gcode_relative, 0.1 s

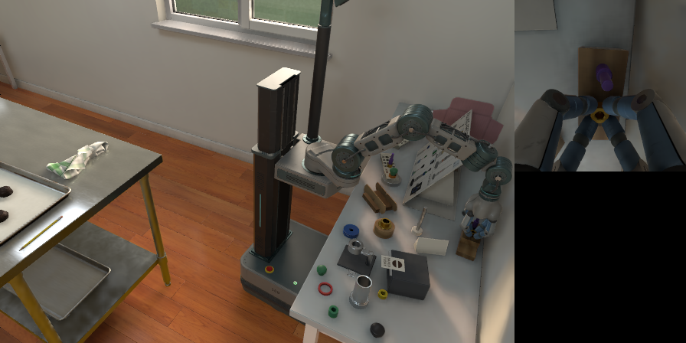R 681 -58 64, 5 0 -100, 76 -65 4, 15, tips 0 -18 158, 17 0 157, 0 16 158, -17 0 157. Base. Camera 542 -1236 1017, -43 67 -61, 84 55 0

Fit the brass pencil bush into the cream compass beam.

G91 G1 X-0.1 Y-0.1 Z5.9 A0.0 B0.0 C0.0 S0.3
